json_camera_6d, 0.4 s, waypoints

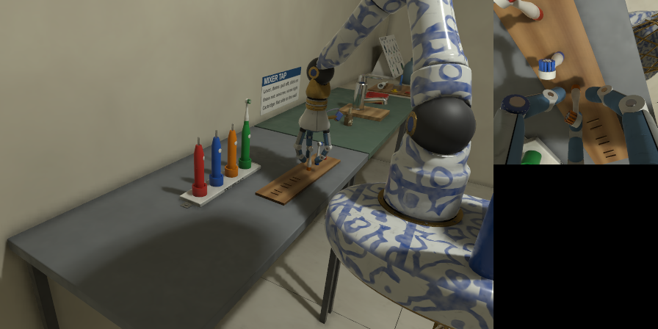R 190 -24 1091, -4 91 41, -1 41 -91, 29, tips 0 -23 147, 19 11 147, -20 11 147. Base. Camera 1274, 4 -91 -41
{"arm": {"position": [0.190, -0.024, 1.091], "rotation": [0.999, 0.040, 0.003, -0.013, 0.411, -0.912], "gripper": 0.029, "thumb": [0.000, -0.023, 0.147], "index": [0.019, 0.011, 0.147], "middle": [-0.020, 0.011, 0.147]}, "base": [0.000, 0.000, 0.000]}

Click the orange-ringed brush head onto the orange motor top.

{"arm": {"position": [0.189, -0.006, 1.099], "rotation": [0.999, 0.041, 0.002, -0.015, 0.414, -0.910], "gripper": 0.016, "thumb": [0.000, -0.015, 0.147], "index": [0.013, 0.007, 0.147], "middle": [-0.013, 0.007, 0.147]}, "base": [0.000, 0.000, 0.000]}
